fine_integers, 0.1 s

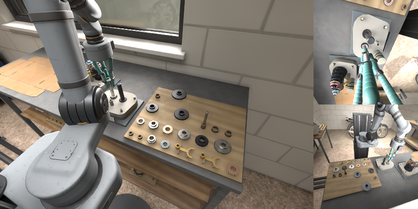R 444 184 133, -1 0 -100, -60 -80 1, 16. Base. Camera 25 -278 557, 63 33 -70, 43 -90 -4
44435,18384,13294,29723,-9988,-91,1566,0,0,0

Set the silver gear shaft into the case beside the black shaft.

44438,18390,12628,29728,-9983,-88,796,-1,25,0
